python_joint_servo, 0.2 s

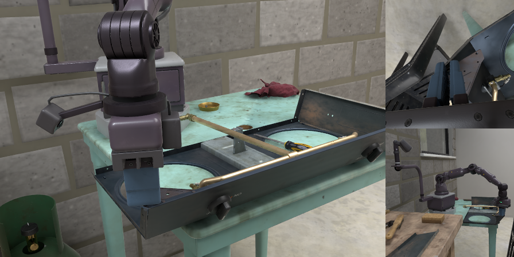R joints -15 71 -39 58 42 63 73, 548 -27 93, 0 0 -100, -100 8 0, 6. Camera 960 -32 307, -93 16 -32, 18 98 -4
arm.servo_j([-0.268, 1.240, -0.689, 1.018, 0.737, 1.102, 1.269])
arm.gripper.move(0.006)

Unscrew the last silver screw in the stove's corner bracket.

arm.servo_j([-0.242, 1.220, -0.622, 1.020, 0.667, 1.079, 0.846])
arm.gripper.move(0.005)
